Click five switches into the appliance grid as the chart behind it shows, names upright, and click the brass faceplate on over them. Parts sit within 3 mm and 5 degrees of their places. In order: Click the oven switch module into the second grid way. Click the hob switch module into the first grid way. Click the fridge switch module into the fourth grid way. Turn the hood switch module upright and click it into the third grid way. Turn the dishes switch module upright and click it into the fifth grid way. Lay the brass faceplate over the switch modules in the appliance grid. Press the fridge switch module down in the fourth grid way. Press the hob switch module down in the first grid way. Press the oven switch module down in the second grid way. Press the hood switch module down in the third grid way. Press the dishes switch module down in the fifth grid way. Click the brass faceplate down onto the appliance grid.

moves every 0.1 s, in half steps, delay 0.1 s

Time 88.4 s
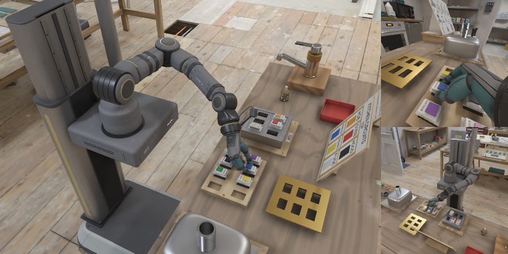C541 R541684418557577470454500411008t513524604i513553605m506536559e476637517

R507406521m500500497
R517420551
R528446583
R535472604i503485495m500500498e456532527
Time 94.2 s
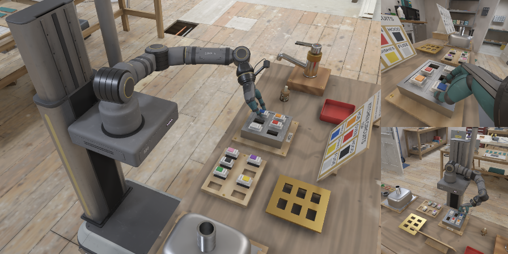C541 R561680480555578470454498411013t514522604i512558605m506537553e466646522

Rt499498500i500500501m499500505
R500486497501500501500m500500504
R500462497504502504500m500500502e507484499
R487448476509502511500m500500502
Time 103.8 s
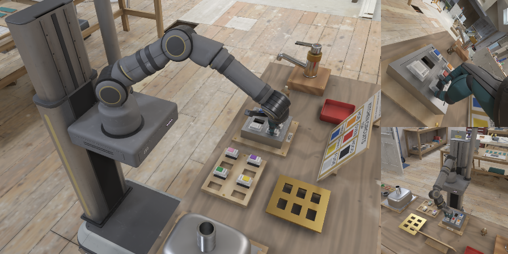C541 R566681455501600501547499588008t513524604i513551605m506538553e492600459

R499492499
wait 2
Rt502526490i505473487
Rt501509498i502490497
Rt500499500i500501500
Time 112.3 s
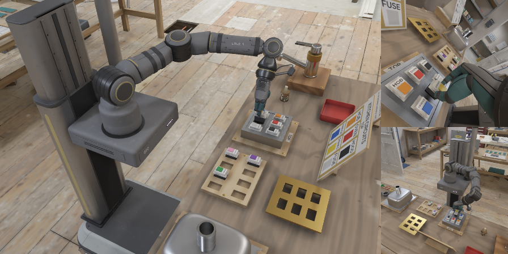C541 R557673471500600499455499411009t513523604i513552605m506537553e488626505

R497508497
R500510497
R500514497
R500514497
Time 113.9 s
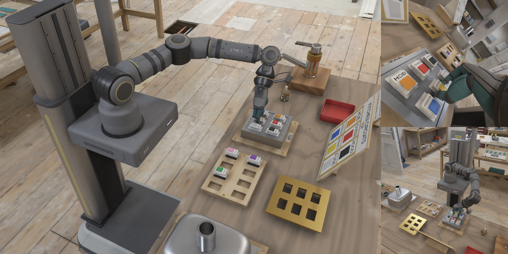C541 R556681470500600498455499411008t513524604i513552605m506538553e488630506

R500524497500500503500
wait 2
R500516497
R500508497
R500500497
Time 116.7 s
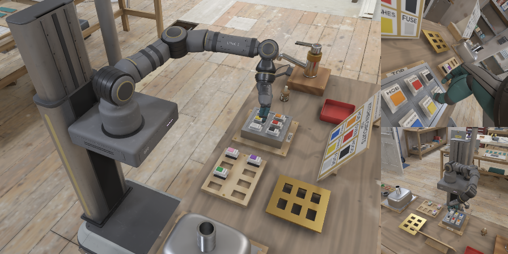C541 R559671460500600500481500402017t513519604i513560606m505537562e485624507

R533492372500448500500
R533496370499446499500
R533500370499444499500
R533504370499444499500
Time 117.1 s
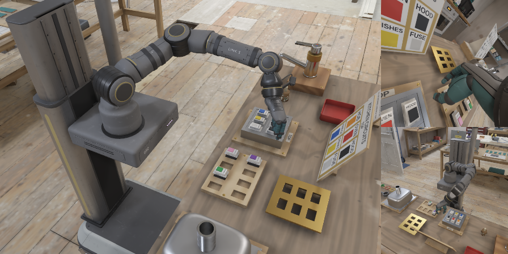C541 R564670438499600500514500401017t513519604i513560606m505537562e489619501

R531508371499442499500e530466421
R533512372500442497500e530466406
R533514372500440497500
R533516372500440497500
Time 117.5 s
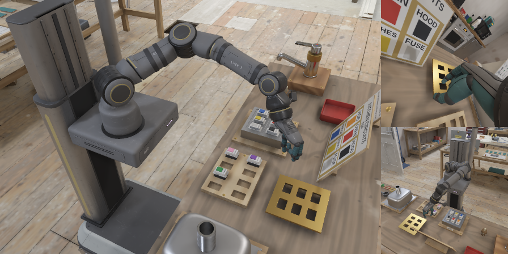C541 R570672416499600500547500412017t513519604i513560606m505537562e494613488

R531518371499438496500
R533518372499438496500
R532516377499440496500
R527512392499448496500
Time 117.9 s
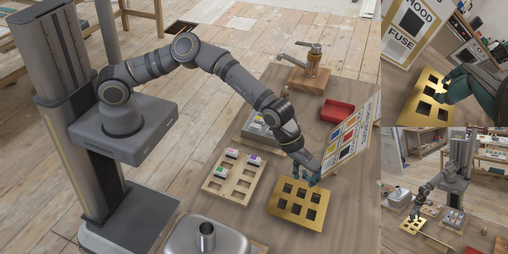C541 R575675397500600499572500431017t513519604i513560606m505537562e498609464

R519510415501460496500
R511506449501476496500
hold
R503500494
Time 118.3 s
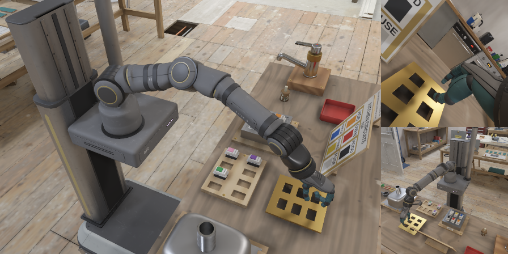C541 R579677380501600499588498453017t513519604i513560606m505537562e497616443

hold
R501498499500500500500
hold
hold
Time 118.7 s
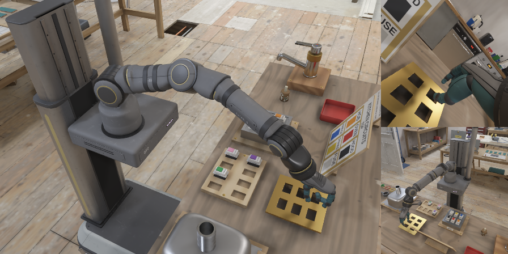C541 R579677380502600499588498453017t513519604i513560606m505537562e496617442

hold
Rt500497501i500504501m500500504
Rt500488501i501514501m500501517
Rt500478500i502522500m499519535
Rt500475498i505524498m498546538
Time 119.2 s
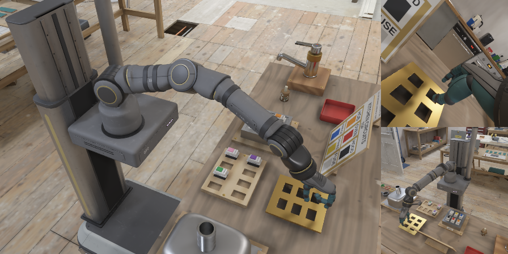C541 R579677380502600499588498453027t513512605i513568607m505536572e496617442

Rt500481497m499547526
Rt500489498i503508498m500536509
Rm500518500
hold
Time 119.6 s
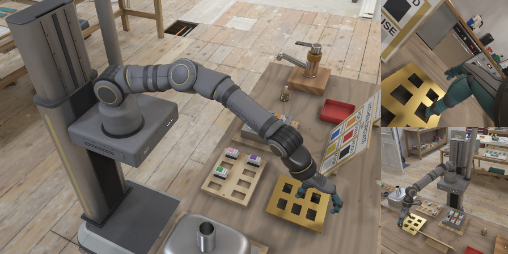C541 R579677380502600499588498453080t513490603i518588605m503584606e496617442

R499500499t500506502i500498501m500498500
R499508499i500495500m500495500
R499520499t500504501m500494500
R499530499t500503500i500497500m500499500
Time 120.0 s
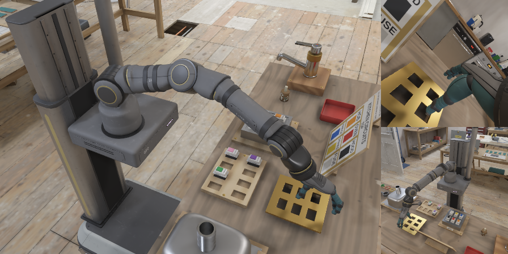C541 R579678380502600499588498453080t513493604i518585605m503586605e496617442

R497534497t500507501i500498501m500498500
R497534497t500500499i500499500
R499532499t500503500i500496500
R500528500t500512501i500490500m500495500
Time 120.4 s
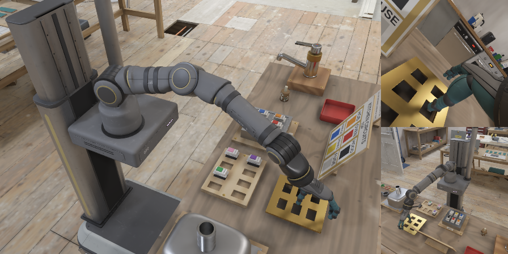C541 R579684380502600499588498453071t513498605i518581606m503583605e497619441

R500526500t500499500i500501500m500499500
R500520500
hold
hold
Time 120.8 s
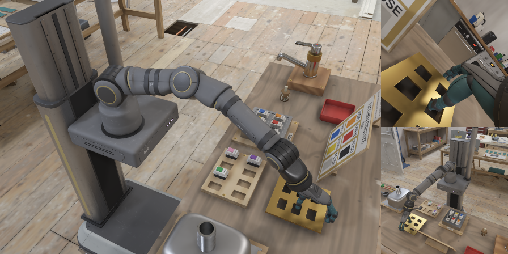C541 R579688380502600499588498453069t513499605i518580606m503581605e497621440

hold
Rt500501500i500499500m500498500
Rt500504500i500496500m500495500
Rm500495500
Rt500504500i500496500m500495500
Rt500504500i500496500m500495500
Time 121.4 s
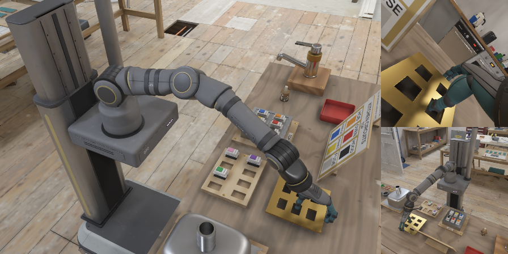C541 R579689380502600499588498453065t513500605i518578606m503577605e497621440

Rt500504500i500496500m500499500
Rt500504500i500496500m500501500
Rt500501500i500499500m500499500
Rt500512500i500493500m500495500
R499498499t501522499i500486500m500491500
Rt501527497i500483499m500490499
R499488499
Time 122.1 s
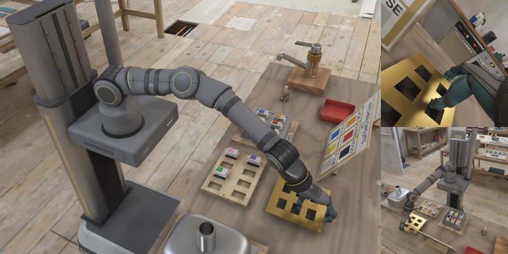C541 R579689380502600499588498453057t513504605i518574606m503574605e497621440

R499474499t501527496i499483498m500490498
R500462500
R500458500e500488508
R499468501
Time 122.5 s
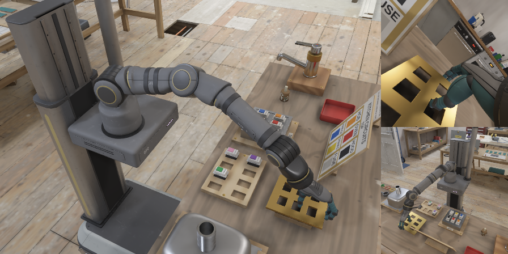C541 R579684380502600499588498453056t513504605i517573605m503574605e497620441

hold
hold
hold
R485478507501506501500
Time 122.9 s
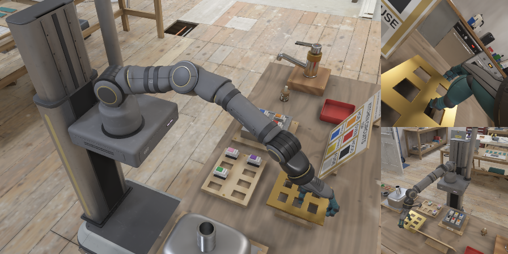C541 R579682380502600499588498453056t513504605i517573605m503573605e497619442

R468460519500516503500
R452448543500530503500
R445452564500542503500
R448466584500552503500
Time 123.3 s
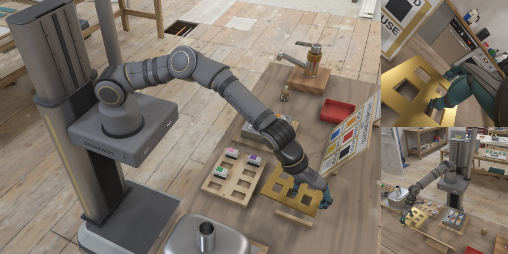C541 R574676384501600498583499444056t513504605i517573605m503573605e496611448

R453478594500558503500
R457488598500560503500
R460488601501560501500e490526639
R463490604500560500500
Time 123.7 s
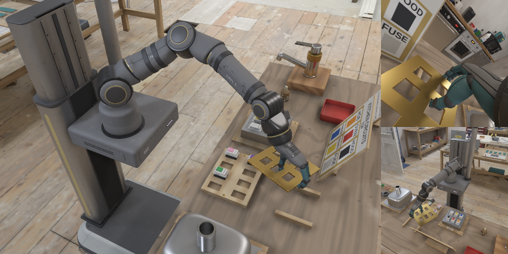C541 R566672398499600499563499422056t513504605i517573605m503573605e495604471

R467490605499560501500
R471494606499562501500
R474496606499562501500
R478498608500562500500
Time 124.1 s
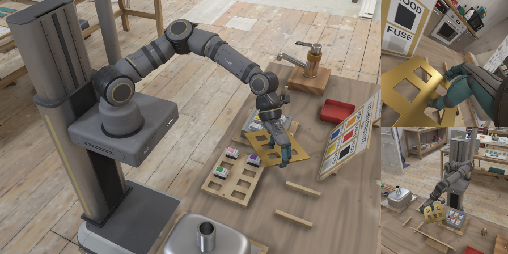C541 R560671419499600499527499404056t513504605i517573605m503573605e492612492

R481498610500560500500
R485500612501560501500
R488502612500560503500
R488504612501560501500
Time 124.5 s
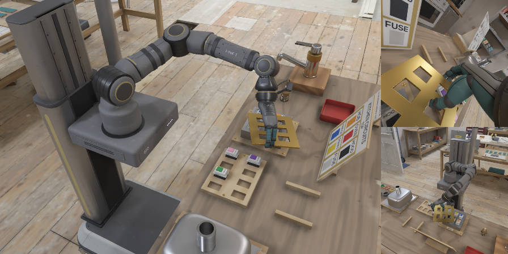C541 R557671439499600499491499400056t513504605i517573605m503573605e488620503

R490506608500558500500e503530506
R489514588500548500500e507530501
R493522564500534503500
R495520534501520501500
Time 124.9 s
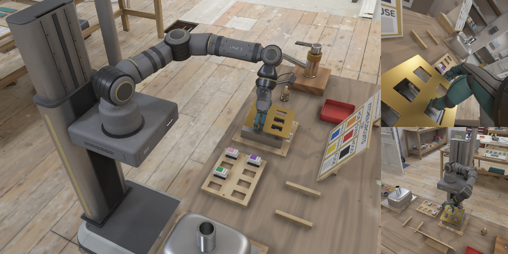C541 R555673456499600499460499409056t513504605i517573605m503573605e488625504

R497512514
hold
hold
hold
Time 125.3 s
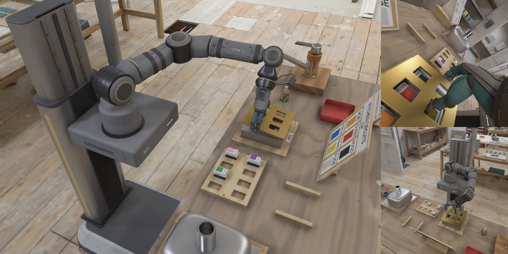C541 R554675459498600500454499411056t513504605i517573605m503573605e489627504

R501500499500498500500
R501504499
R501508499
R500508497
R499508499
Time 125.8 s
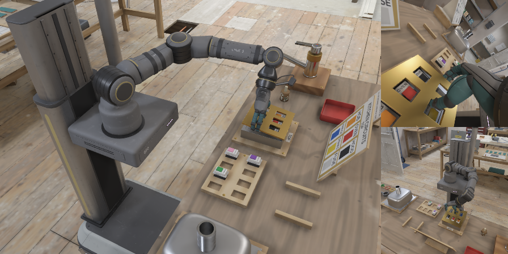C541 R555676459498600499455499411056t513504605i517573605m503573605e489627504

R499506499
hold
hold
R497498500
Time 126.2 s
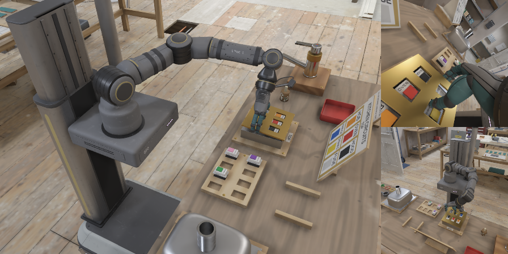C541 R555677459498600500455499411056t513504605i517573605m503573605e489628504

hold
R497498500
hold
hold
R497498500
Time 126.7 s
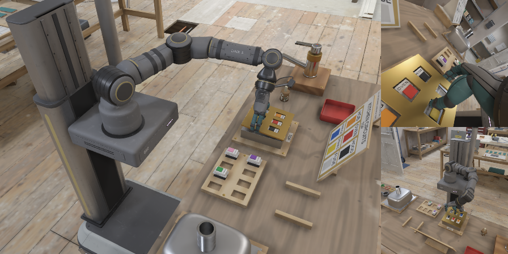C541 R554677460498600499455499411056t513504605i517573605m503573605e489628504

R496498499
hold
hold
R499498499
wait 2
R499500499t500514500i500492500m500495500
Rt499500500i500499500m500499500
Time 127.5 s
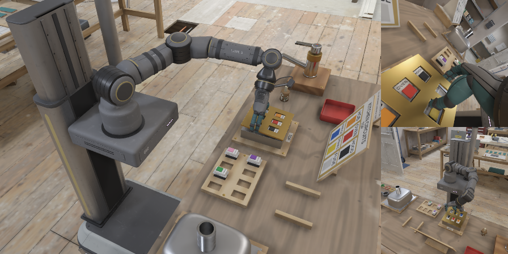C541 R554677460498600500455499411056t513504605i517573605m503573605e488628505

Rt500499500i500501500m500501500
R499498499t500499500i500502500m500502500
Rt500499500i500502500m500503500
Rt500498500i500503500m500503500
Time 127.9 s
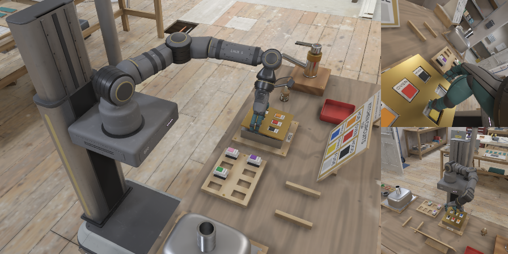C541 R554678460498600500455499411061t513501604i517574605m503575605e488628505

Rt500496500i500505500m500504500
Rt499497500
Rt499499500
Rm500501500
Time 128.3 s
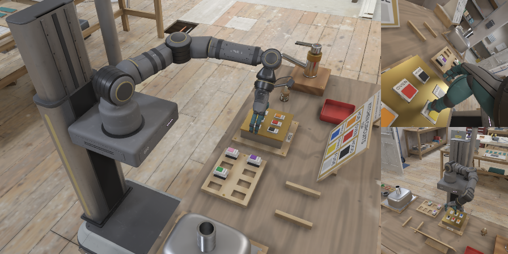C541 R554677460498600500455499411068t513498605i518579605m503579605e488628505

hold
R499496499
hold
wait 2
R503490500t499503500i500497500m500497500
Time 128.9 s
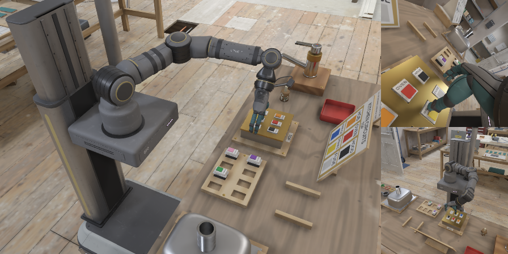C541 R554677460498600500455499411068t513499605i518580605m503579605e488627505

R504482501t499508500i500492500m500491500
R509482506t499512500i500488500m500488500
R514488508t500511500i500488500m500488500
R517496511t500511500i500489500m500493500
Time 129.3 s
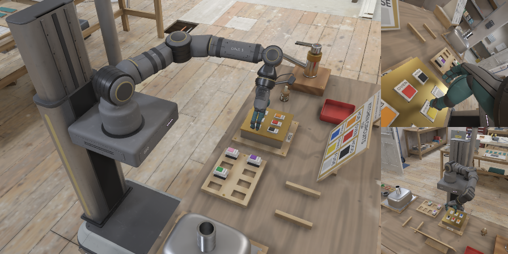C541 R554675460498600500455499411055t513505605i517573605m503572605e488627504

R518498513t500504500i500495500m500495500
R518500513501500499500t500503500i500496500m500496500
R518500513t500499500i500499500m500500501
R518500513t500506499i500495499m500499500
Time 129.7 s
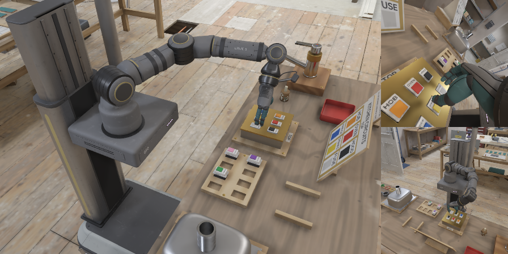C541 R558674463498600500455499411037t513514605i517563605m503563605e491627502

R518500513500502497500t500502500i500499500m500499500
R518500513t500507499i500496499m500497499
R518502513t500500501i500502500m500499500
R516506510t500499500
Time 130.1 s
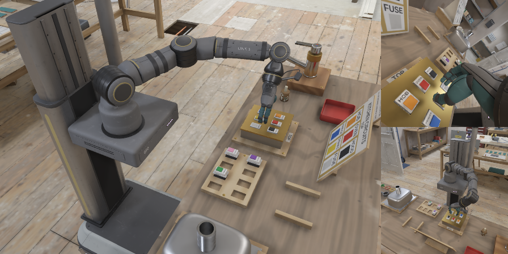C541 R561675465500600500454500411030t513518604i517560605m503562605e493628499

R511510508t500498500
R507516504
R504520501
R501522499
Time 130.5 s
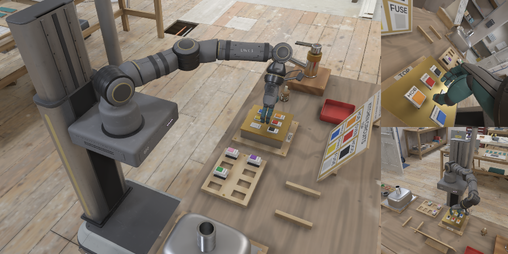C541 R563677467500600500454499411033t513517604i517562605m503562605e495629496

R499522499
R499522499
R500528500
R500528500
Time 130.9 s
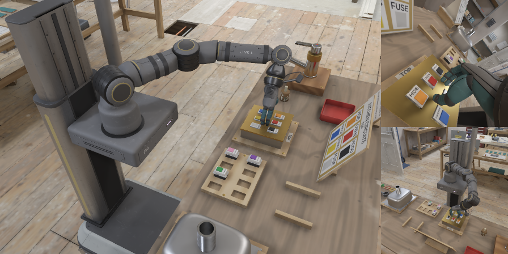C541 R564678467501600500454500411033t513516604i517562605m503562605e495630496

Rt500502500
R500528500t501512499i500494500m500497500
Rt502521495i500488498m500494499
Rt502526493i500485496m500492498
R500526500
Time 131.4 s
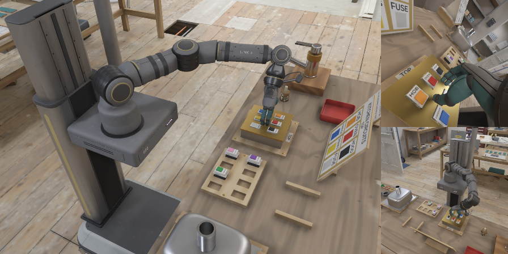C541 R564678467501600499454500411032t513516604i518562605m503560604e495630496

R503506503t501505498i500493499m500502500
R504482507t499480505i500507502m500513502
R503464506t498467506i500515502m500519502
R500450500t498471505i500518502
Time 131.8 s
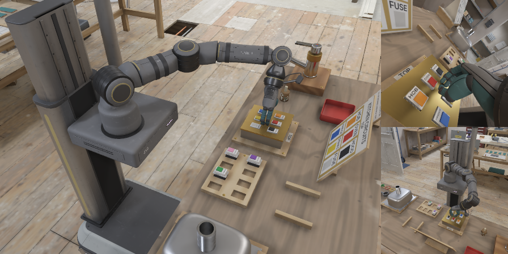C541 R563679467500600499454499411011t514534600i518557604m503559604e495630495

R497460497i500511501
Rt500492500
hold
hold
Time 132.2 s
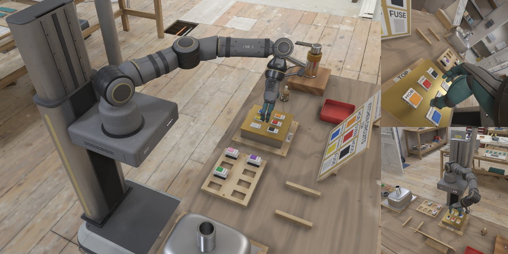C541 R563672467500600500454500411055t512506605i518574606m503573605e495627495

hold
Rt500506500i500496500m500495501
Rt500512500i500491500m500489501
Ri500490499m500489500
Rt500504500i500495500m500495500
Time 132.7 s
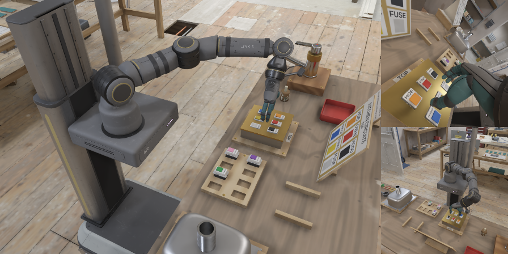C541 R563672467500600500454500411048t513509605i518570606m503569606e495627495

Rt500503500i500496500m500497500
Rt500505499i500496499m500498499
Rt500501500i500498500m500499500
Rt500504499i500496499m500498499
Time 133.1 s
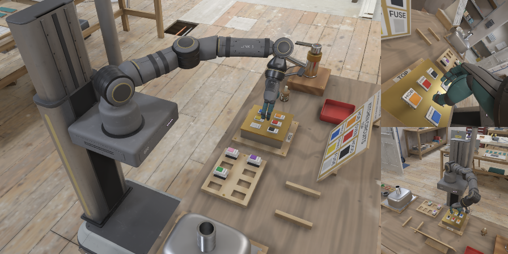C541 R563672467500600500454500411034t513516604i518563605m503563605e495627495

R500502497t500499500i500500501m500500501
R500510497
R500516497m500501500
R499520499
R500520500
